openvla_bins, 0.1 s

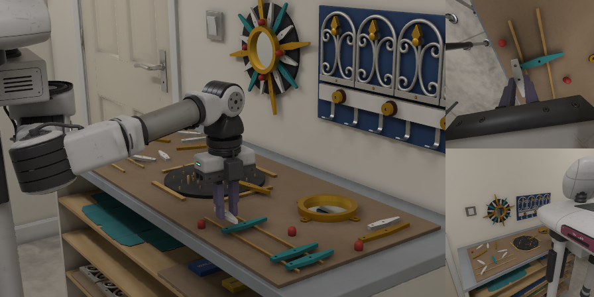R 8 122 1332, 4 96 28, 88 -16 44, 18. Base. Camera 569, -3 -96 -29

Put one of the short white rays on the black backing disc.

124 121 143 129 141 132 0 128 128 128
